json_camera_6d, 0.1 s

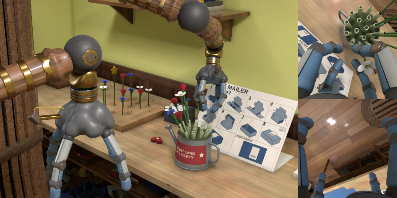R -147 169 969, -2 94 34, 49 -28 82, 195, tips 0 -110 179, 109 0 179, 0 109 179, -109 0 179. L 251 36 1714, -11 99 -13, -64 -17 -75, 38, tips 0 29 179, 28 0 179, 0 -29 179, -29 0 179. Camera 816, 2 -94 -34
{"right": {"position": [-0.147, 0.169, 0.969], "rotation": [-0.871, -0.183, 0.456, 0.491, -0.283, 0.824], "gripper": 0.195, "thumb": [0.000, -0.110, 0.179], "index": [0.109, 0.000, 0.179], "middle": [0.000, 0.109, 0.179], "ring": [-0.109, 0.000, 0.179]}, "left": {"position": [0.251, 0.036, 1.714], "rotation": [0.760, -0.001, -0.650, -0.641, -0.167, -0.749], "gripper": 0.038, "thumb": [0.000, 0.029, 0.179], "index": [0.028, 0.000, 0.179], "middle": [0.000, -0.029, 0.179], "ring": [-0.029, 0.000, 0.179]}}

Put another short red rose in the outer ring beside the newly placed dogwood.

{"right": {"position": [-0.147, 0.169, 0.970], "rotation": [-0.870, -0.184, 0.457, 0.492, -0.284, 0.823], "gripper": 0.195, "thumb": [0.000, -0.110, 0.179], "index": [0.109, 0.000, 0.179], "middle": [0.000, 0.109, 0.179], "ring": [-0.109, 0.000, 0.179]}, "left": {"position": [0.269, 0.030, 1.718], "rotation": [0.777, 0.003, -0.630, -0.626, -0.111, -0.772], "gripper": 0.038, "thumb": [0.000, 0.029, 0.179], "index": [0.029, 0.000, 0.179], "middle": [0.000, -0.029, 0.179], "ring": [-0.029, 0.000, 0.179]}}
